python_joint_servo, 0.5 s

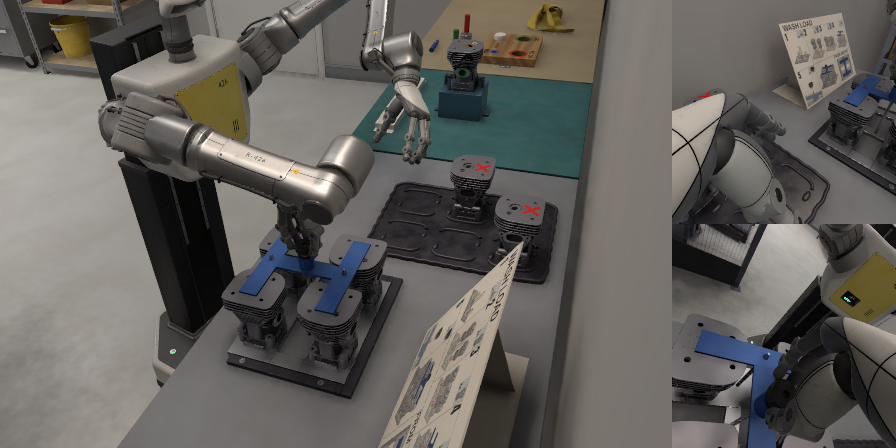R joints 109 54 -122 56 -35 112 22, 617 -298 194, 0 0 -100, -98 18 0, 32, tips 15 27 134, 26 75 135, 6 75 135, -11 72 132. L joints 117 72 -114 126 89 -16 73, 591 79 204, -20 -54 -82, -94 35 -1, 104, tips 9 10 133, 24 -110 136, 6 -112 136, -11 -112 132. Torso joints 625. Base. Camera 1187 -965 885, -48 65 -59, 83 55 -6
right.servo_j([1.896, 0.934, -2.135, 0.980, -0.612, 1.958, 0.391])
right.gripper.move(0.032)
right.move_thumb(0.015, 0.027, 0.134)
right.move_index(0.026, 0.075, 0.135)
right.move_middle(0.006, 0.075, 0.135)
right.move_ring(-0.011, 0.072, 0.132)
left.servo_j([2.047, 1.256, -1.991, 2.196, 1.560, -0.280, 1.266])
left.gripper.move(0.104)
left.move_thumb(0.009, 0.010, 0.133)
left.move_index(0.024, -0.110, 0.136)
left.move_middle(0.006, -0.112, 0.136)
left.move_ring(-0.011, -0.112, 0.132)
torso.move(0.625)
base.move(0.000, 0.000, 0.000)

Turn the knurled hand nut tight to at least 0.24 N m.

right.servo_j([2.039, 0.898, -2.110, 1.238, -1.150, 1.900, -0.492])
right.gripper.move(0.035)
right.move_thumb(0.015, 0.027, 0.133)
right.move_index(0.026, 0.077, 0.135)
right.move_middle(0.006, 0.078, 0.135)
right.move_ring(-0.011, 0.075, 0.132)
left.servo_j([2.045, 1.255, -1.992, 2.196, 1.554, -0.278, 1.271])
left.move_thumb(0.008, 0.011, 0.133)
left.move_index(0.024, -0.112, 0.135)
left.move_middle(0.006, -0.111, 0.136)
torso.move(0.626)
